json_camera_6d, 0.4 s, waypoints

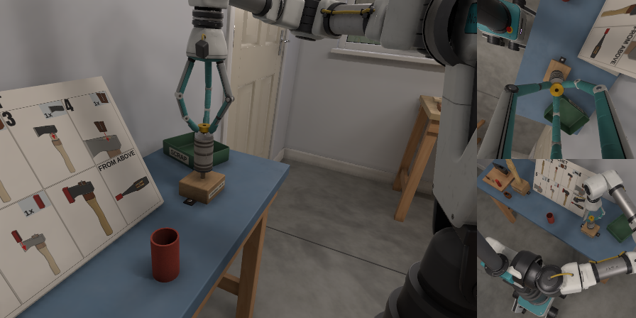R -76 -73 656, -8 90 43, -86 -28 43, 24, tips 0 -18 200, 17 9 199, -16 9 200. Camera 392, 8 -90 -43
{"arm": {"position": [-0.076, -0.073, 0.656], "rotation": [-0.507, 0.333, -0.795, -0.859, -0.277, 0.431], "gripper": 0.024, "thumb": [0.000, -0.018, 0.200], "index": [0.017, 0.009, 0.199], "middle": [-0.016, 0.009, 0.200]}}

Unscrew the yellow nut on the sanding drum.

{"arm": {"position": [-0.077, -0.074, 0.656], "rotation": [0.420, 0.418, -0.806, -0.904, 0.113, -0.412], "gripper": 0.009, "thumb": [0.000, -0.008, 0.197], "index": [0.007, 0.002, 0.195], "middle": [-0.005, 0.003, 0.196]}}
